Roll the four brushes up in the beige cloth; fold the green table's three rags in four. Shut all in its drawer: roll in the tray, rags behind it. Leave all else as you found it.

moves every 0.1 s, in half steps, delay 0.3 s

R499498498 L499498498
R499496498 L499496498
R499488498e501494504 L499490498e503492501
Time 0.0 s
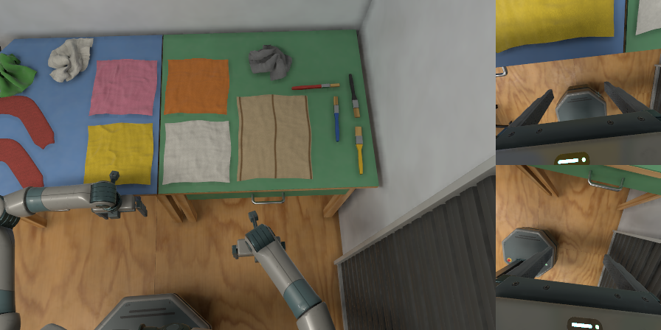C570 R507864301500600500600500508128e546782227 L389883338500600500600500508128e306826325

R499478498e501482504 L499480498e500482500
R498466497e502470503 L499468498e500470500
R498456497e502460503 L498456497e500460500
R498446497e502452503 L498446497e500452500
R499438498e499446503 L498436497e503444501
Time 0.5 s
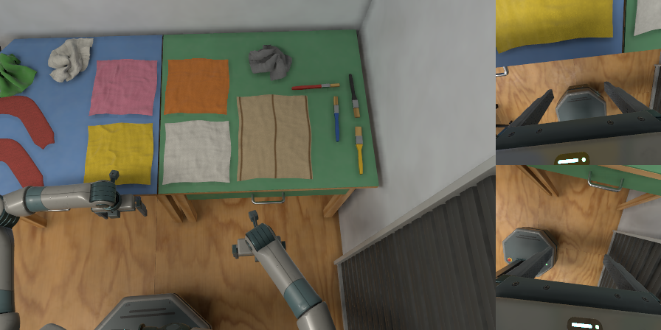C570 R507861301500600500600500508128e546780227 L389880338500600500600500508128e306823325

R499434498e499446503 L499434498e503442501
R499438498e499448503 L499438498e503444501
R499442498e501450504 L497442499e503446501
R499444498e501450504 L497444499e503448501
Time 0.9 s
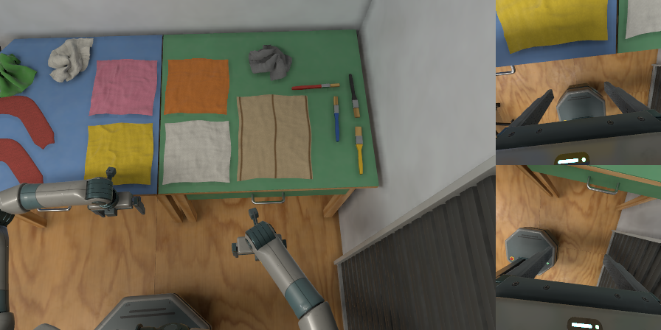C570 R507852301500600500600500508128e546771226 L389871338500600500600500508128e306814325

R498446497e502450503 L497448499e503450501
R498446497e502448503 L499446498e503448501
R498444497e502448503 L499444498e503446501
R499440498e501446504 L498442497e503444501
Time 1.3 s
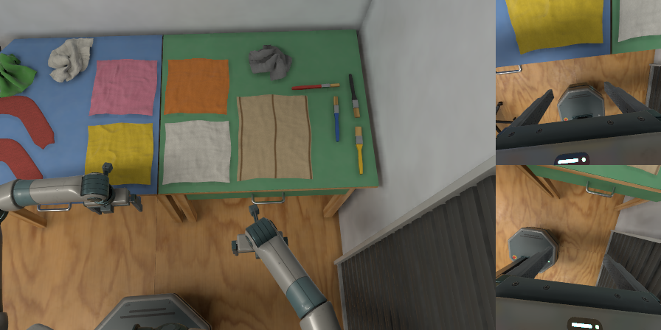C570 R507843301500600500600500508128e546762226 L389862338500600500600500508128e306805325

R499442498e501448504 L498444497e503446501
R499444498e501450504 L498446497e503448501
R498448497e501452504 L499448498e503450501
R498448497e501454504 L499448498e503452501
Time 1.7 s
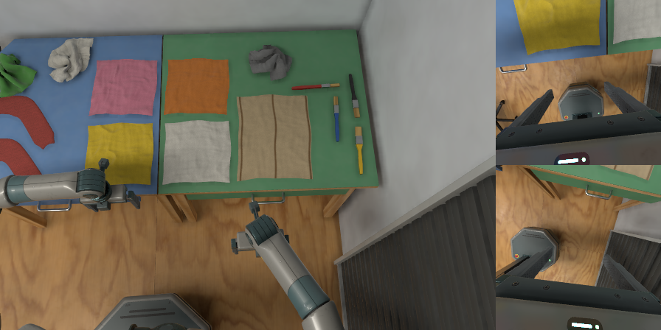C570 R507834301500600500600500508128e546753226 L389853338500600500600500508128e306796325

R498448497e501454504 L499448498e503452501
R498450497e502454506 L499448498e503454501
R499446498e502450506 L498446497e503450501
R499444498e502448506 L498446497e503448501
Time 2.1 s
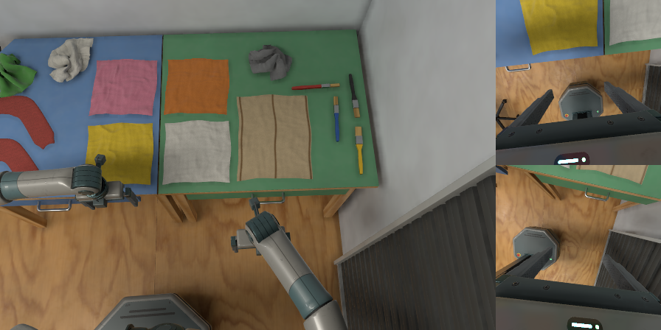C570 R507824301500600500600500508128e546745226 L389843338500600500600500508128e306788325

R499444498e502448506 L498446497e500446500
R496446498e502448506 L497446499e500448500
R496444498e501448504 L497444499e503448501
R498446497e501452504 L499446498e503450501
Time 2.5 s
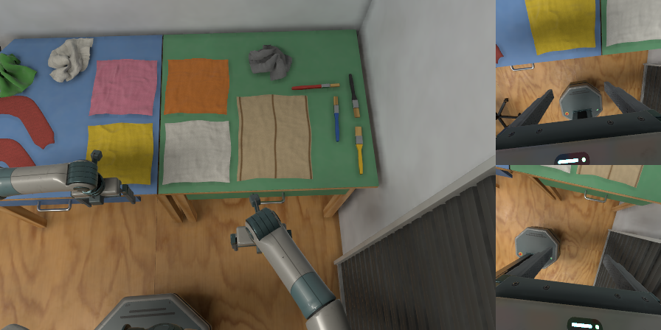C570 R507816301500600500600500508128e546736226 L389836338500600500600500508128e306779325

R498446497e502452503 L498448497e503450501
R498446497e502450503 L498446497e503448501
R498446497e502450506 L498446497e503448501
R498448497e502450506 L499448498e503450501
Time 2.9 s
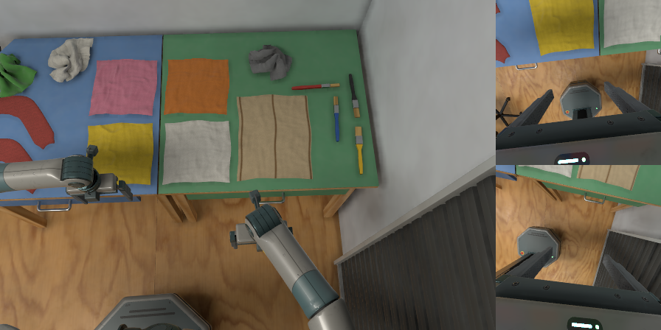C570 R507808301500600500600500508128e546727226 L389827338500600500600500508128e306770325

R498454497e503452508 L499456498e503454501
R499464498e503460508 L499464498e503462501
R499476498e503474508 L498476497
hold
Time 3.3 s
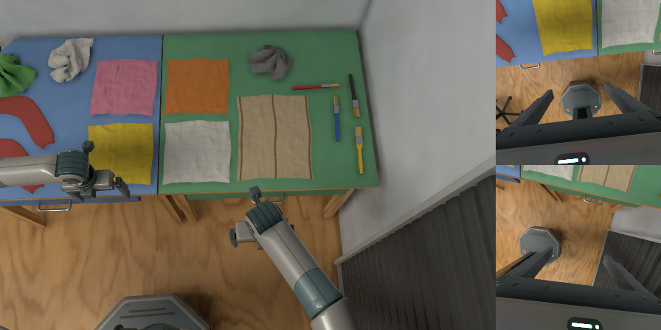C570 R507799301500600500600500508128e546718226 L389819338500600500600500508128e306762325

hold
hold
hold
R496496498
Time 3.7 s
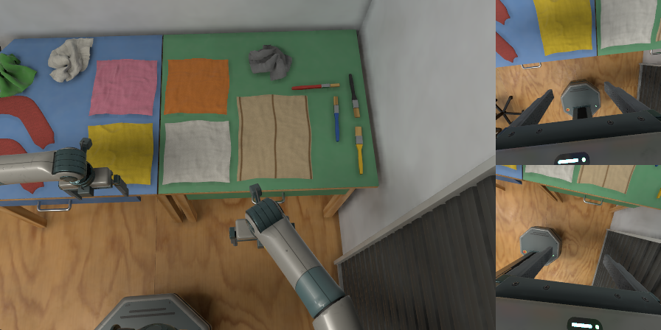C570 R507797301500600500600500508128e546715227 L389816338500600500600500508128e306759325

R492498498501502502500
R482502502502504506500
R473508506504508509500
R460512512505510516500e508518512
R449514517506514520500e509520513
R437514520506518527500e510524515
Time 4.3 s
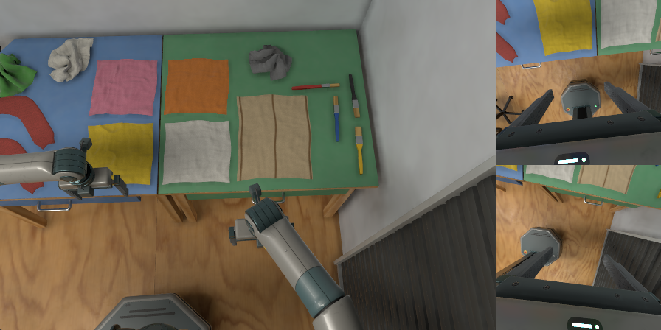C570 R506797301498600500600502507128e546716227 L389816338500600500600500508128e305758325

R426516522505524533500e511530517
R415514527505528537500e511536521
R404512529503532541500e514542522
R395506533502536547500e516546521
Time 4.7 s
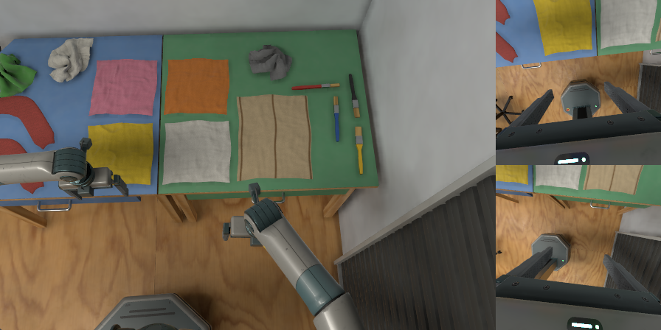C570 R497800305486599504599514498128e548719229 L389816338500600500600500508128e305758325

R387502536500540550500e515552526
R383494541497544557500e515556526
R380484543492546560500e516558528
R379474549488550565500
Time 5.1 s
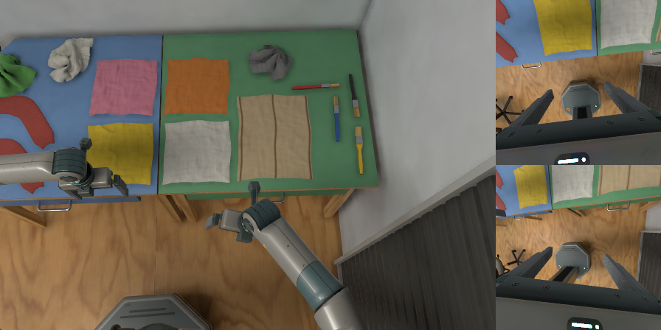C570 R479802311461592511589540478128e550726232 L389816338500600500600500508128e306758325

R381464552481554570500
R386456556477558575500
R394448560471560579500
R405442563466560582500
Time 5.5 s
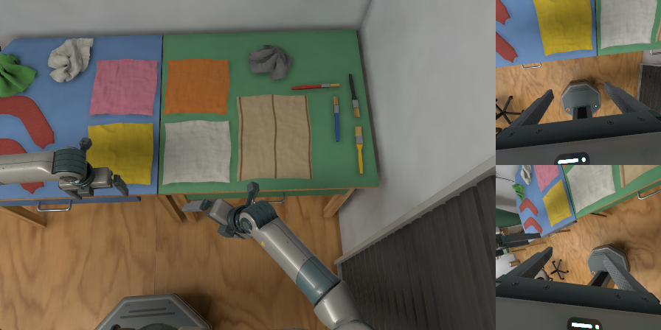C570 R462800318439577519565562456128e552736237 L389816338500600500600500508128e306758325

R418436568459560587500
R434436574453560588500
R452440580446562593500
R468446583442560593500
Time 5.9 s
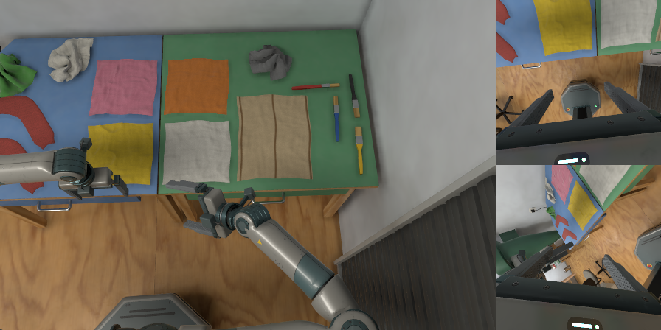C570 R445792328419549533514570430128e554747242 L389816338500600500600500508128e306758325

R487456585437560597500
R502466587435558598500
R517482587433556599500e483602535
R528500587432554600500e478602536
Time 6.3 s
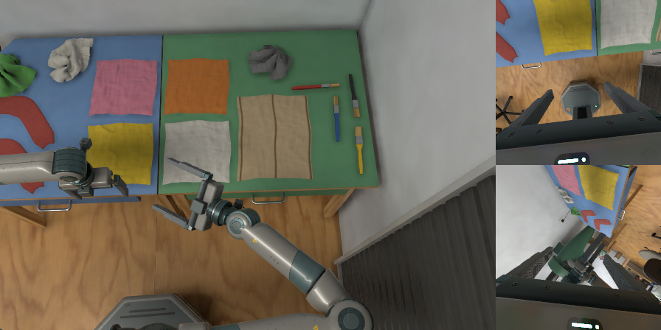C570 R437782343418514555451530418128e553762247 L389816338500600500600500508128e306758325

R539516585432554600500e472602538
R543534580430554601500e468604538
R546554573432554600500e463604541
R542572564431554598500e458606542
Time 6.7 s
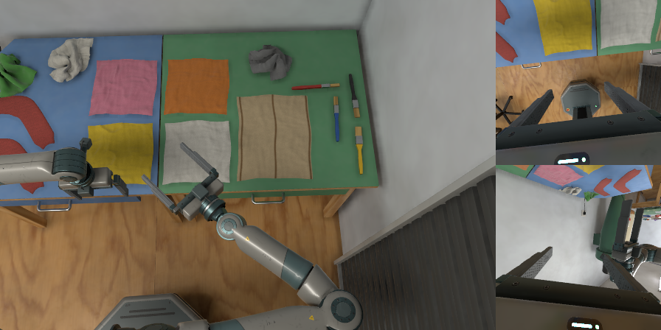C570 R440780357433499574429472435128e550778253 L389816338500600500600500508128e306758325

R537588552433552594500e450600545
R528600539433552592500e444598546
R516612525434550586500e438594548
R502618511434550582500e435590550
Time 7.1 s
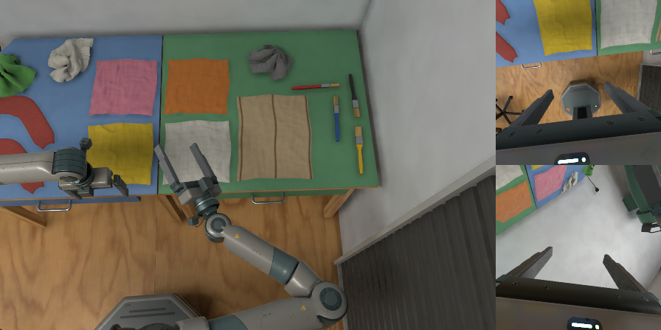C570 R448790369459501591449417478128e544795260 L389816338500600500600500508128e306758325

R491622497434548574500e430584551
R478620481435546569500e428578550
R469620468438544562500e428572547
R463612458439544557500e428564547
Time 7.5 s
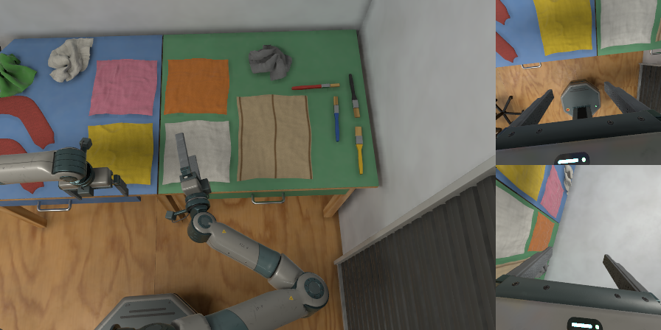C570 R451811374483526595503404527128e534809267 L389816338500600500600500508128e306758325

R461604451440544551500e427558546
R462592449441546548500e427550546
R466580448445546543500e430542543
R472564454449546538500e438532541
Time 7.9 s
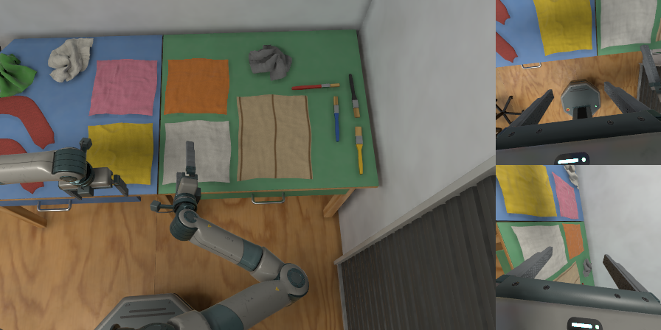C570 R446828369491551586540423550128e522821274 L389816338500600500600500508128e306758325

R479550461455544534500e446526535
R486536468460544531500e454518532
R494526476465542527500e464512529
R497518481470538524500e469508525
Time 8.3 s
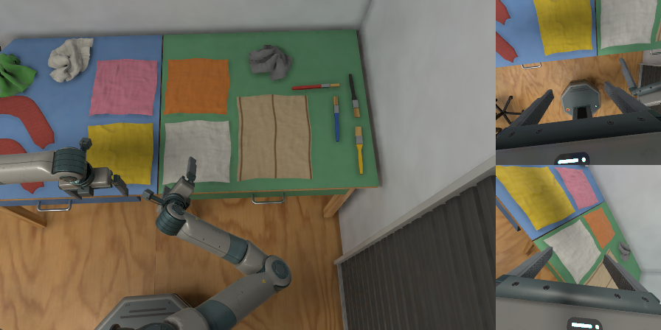C570 R441842361495573568570454555128e512827280 L389816338500600500600500508128e306758325

R500512486475534521500e475506521
R500508488479530516500e479504519
R499504491483526514500e481502515
R499504491486522512500e484502513
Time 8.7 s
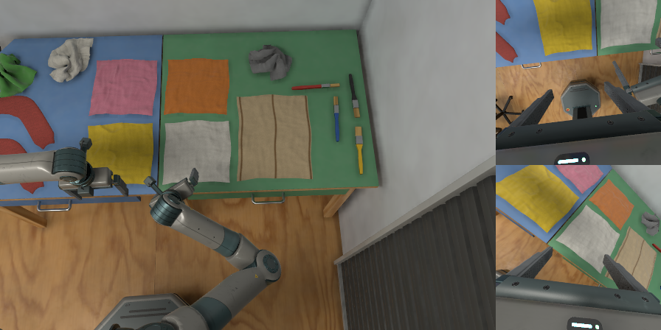C570 R440847357497585553587477543128e506829284 L389816338500600500600500508128e306758325

R497502492489518509500e488502510
R498500494492512505500
R499498496495508503500
hold
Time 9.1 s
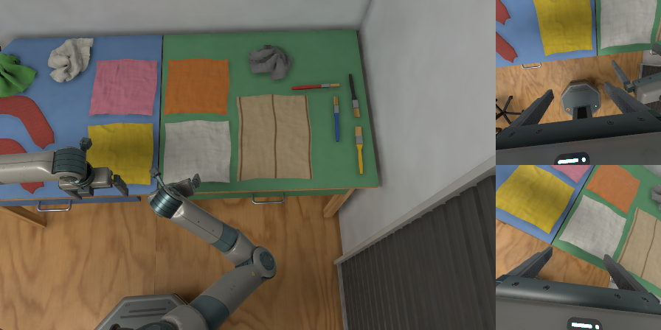C570 R440848356497589545594488531128e504829286 L389816338500600500600500508128e306758325

hold
hold
hold
hold
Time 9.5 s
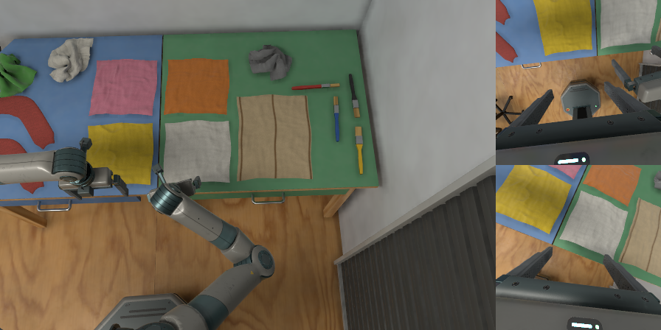C570 R440848356497591542596491526128e503829287 L389816338500600500600500508128e306758325

R495496496
hold
hold
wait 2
B501499500
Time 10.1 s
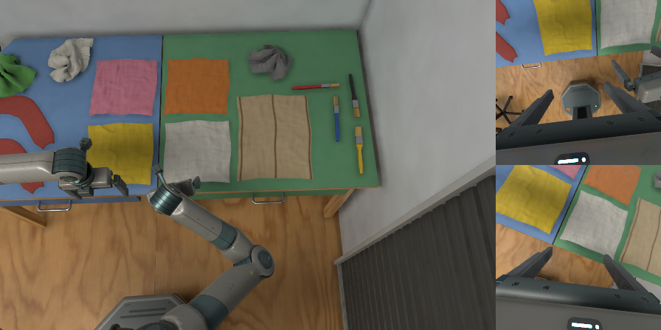C570 R440848356497591542596491527128e503829287 L389816338500600500600500508128e306758325

B506495498
B513489495
B520482492
R505502504 B527475490
B533469488
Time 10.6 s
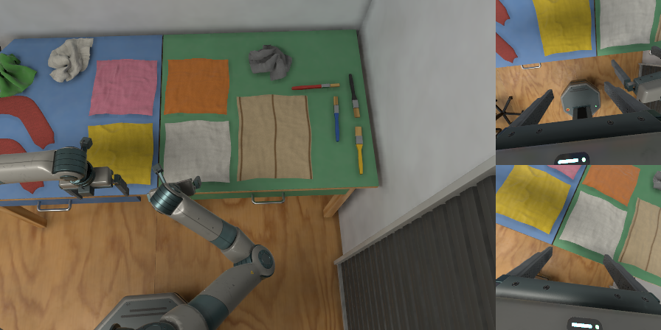C570 R442847357497590543596491526128e505829289 L391815340500600500600500508128e308758328

B539464486
B543460484
B547457483
B549454482
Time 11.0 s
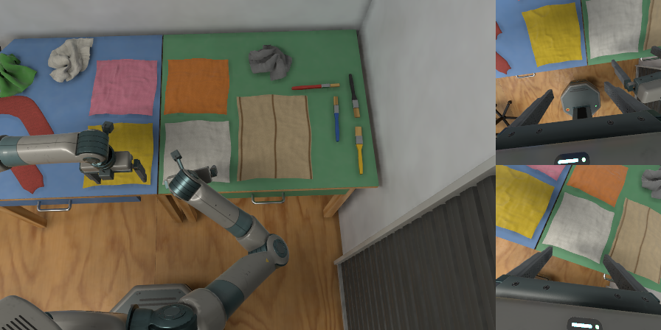C570 R459848370499591542597491523128e519829299 L407816354500600500600500504128e324759345

B551452481
B552451480
B553451480
B552452481
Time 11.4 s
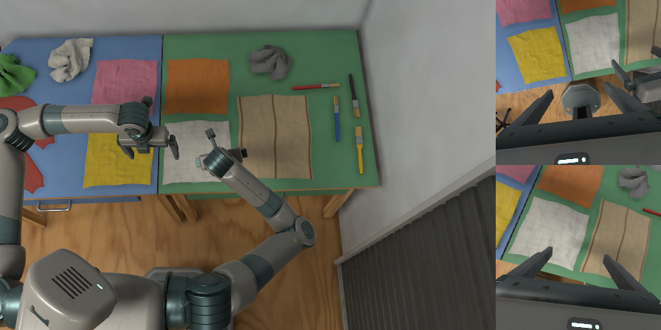C570 R488848390501591542598491517128e541829313 L436816378500600500600500498128e349758370

B550455482
B546458483
R495496497500500500500 B542461484
B537465486
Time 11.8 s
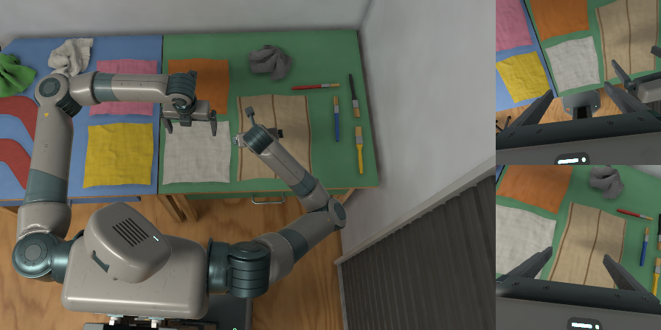C570 R514848406503591542599491512128e566829328 L461816396499600500600501493128e376758395

R496496496 B532470488
B526476490
B519483493
B512490495
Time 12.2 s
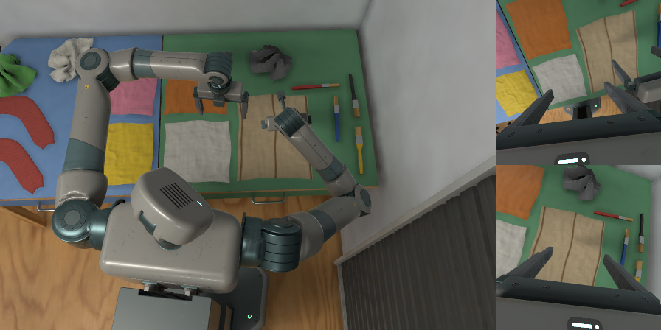C570 R537848418505591542599492508128e584829338 L484816411499600500599501489128e398758412

B505496498
hold
hold
hold
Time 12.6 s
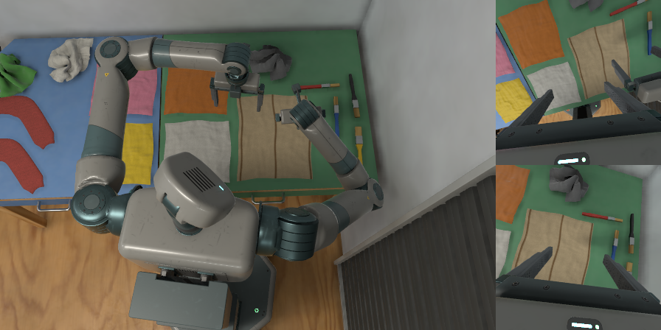C570 R543848421505591542599491506128e591829341 L490816414499600500599500488128e405758419

hold
hold
hold
hold
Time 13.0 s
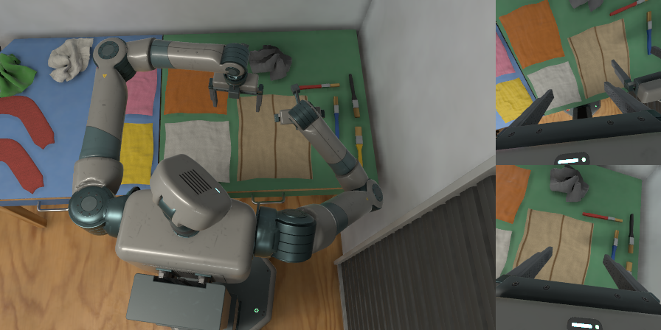C570 R543848421505591542599491506128e591829341 L489816414500600500599500488128e405758418

R497496497
hold
hold
E502501
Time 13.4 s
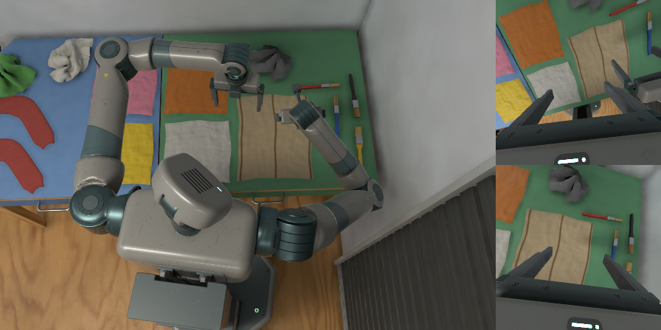C570 R543848421505591542599491506128e591829341 L489816414500600500599500488128e405758418

E519508
E546521
E573534
E584539
E573534
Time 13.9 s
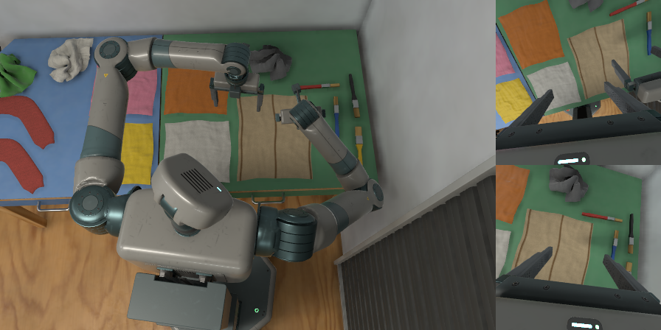C570 R543848421505591542599491506128e591829341 L489816414500600500599500488128e405758418

hold
hold
hold
hold
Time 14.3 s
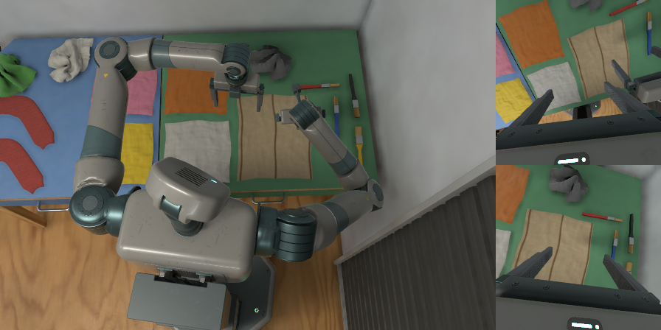C570 R543848421505591542599491506128e591829341 L489816414500600500599500488128e405758418

hold
hold
hold
R503502501500500500496e507494501 L484504492500512500494
R508504503498502501491e515486500 L470512484500524500488
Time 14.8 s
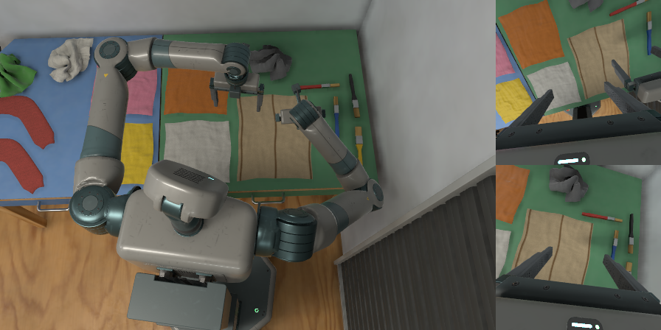C570 R543848421505591542599491506128e591829341 L489816414500600500599500488128e405758418

R513508505e522480500 L457518479500534500500
R514508507499502503496e523478497 L454518478500538500494
R514510507499502503500e517484495 L452518478500538500500
R514510507497502503495 L454518478500538500494
R514510507 L454518478500538500500
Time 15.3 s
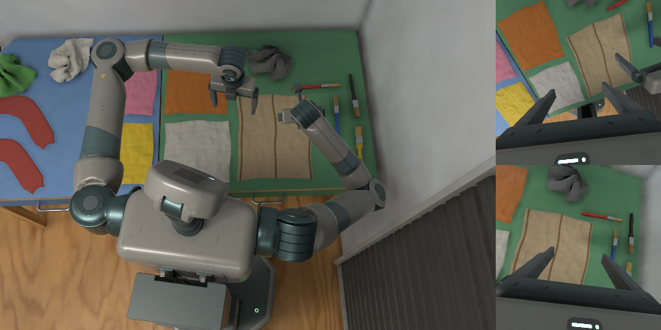C570 R545849422505591541600492506115e594827340 L484818412500600500596500472110e400760418

R514510507499502503496 L454520478500538500494
R514508507499502503500 L452520478500538500500
R514508507499504503495 L452520478500538500494
R516508507 L454518478500538500500
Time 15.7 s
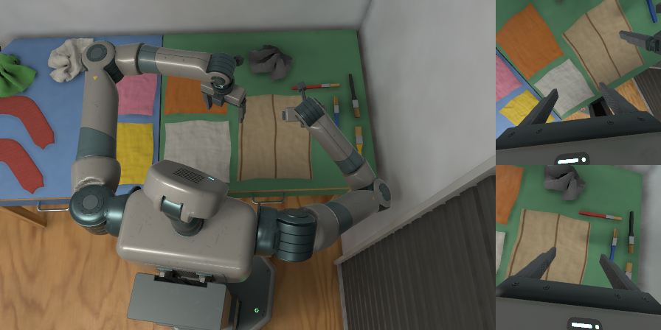C570 R547851423504592540600494505106e596825339 L478821409500600500589500454098e393763418

R516508507498502501496 L454518478500538500494
R516508507498502501500 L454518478500538500500
R514508507496502502495 L454518478500538500494
R514508507 L454518478500538500500
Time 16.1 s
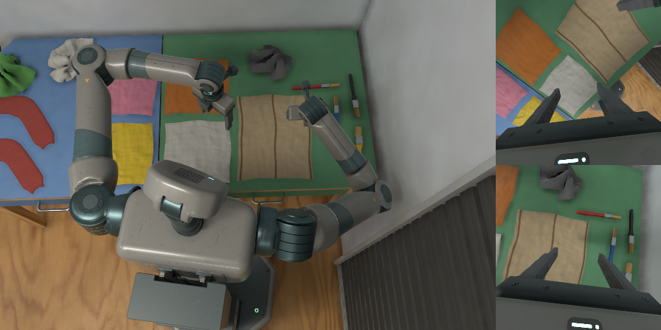C570 R550853425503592539600495503097e596825338 L470825405500600500576500435086e386765416

R514510507499502503496 L454518478500538500494
R516510507499502503500 L454518478500538500500
R516510507499504503495 L454518478500538500494
R514508507 L454520478501536502500
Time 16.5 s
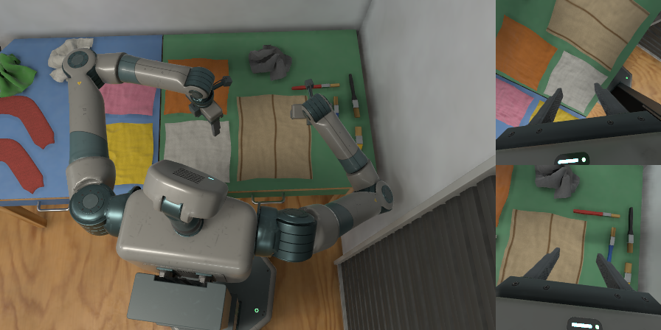C570 R553855427503593537600496502088e597825338 L462828402500600500558500419074e378767414

R514508507498502501496 L454520478501538502494
R514508507498502501500 L454520478500538500500
R516508507497502503495 L454518478500538500494
R516510507 L454518478500538500500
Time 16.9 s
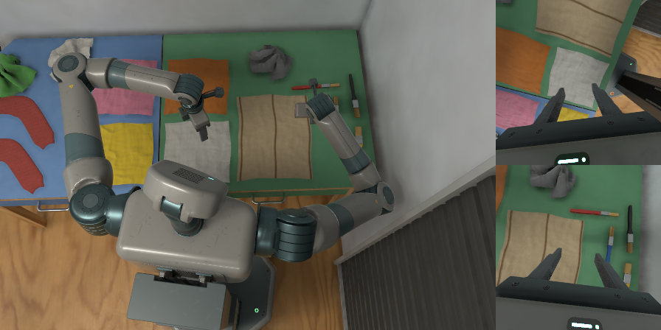C570 R555857428502593537600497501079e597825337 L456831399500600500542500409062e371769412

R516508507499502503496 L456518477500538500494
R514510507498502501500 L456518477498538501500
R514508507498502501500 L457518479498536501500
R509506505498502501500 L468512485500524500500
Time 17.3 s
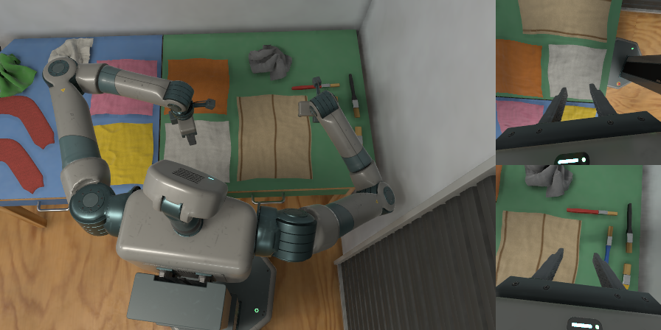C570 R558859429501594535600499500070e598824337 L448835395500600501520501402050e364771409

hold
L494500496500504500500
hold
hold
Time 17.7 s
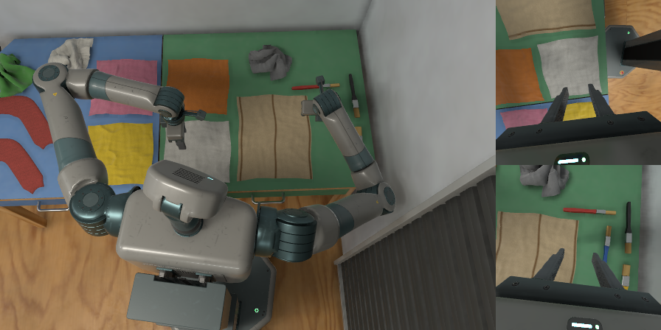C570 R560860431501594534600500499070e598824337 L442838392500600500502500400050e358772406

hold
Re487514501
Re466536501
Re444556501
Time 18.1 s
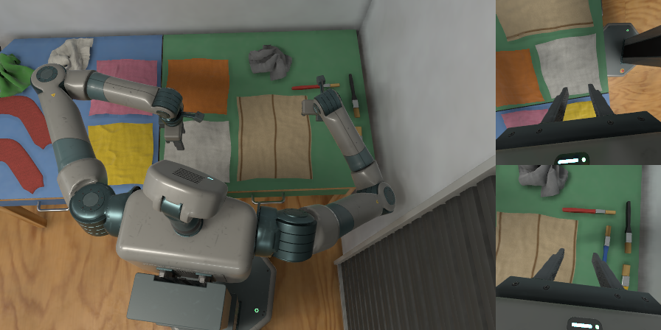C570 R560860431501594534600500498070e598824337 L442838392500600500501500400050e358772406

R499498498e430564503
Re422564504
Re416562506
Re413558510 L498500496
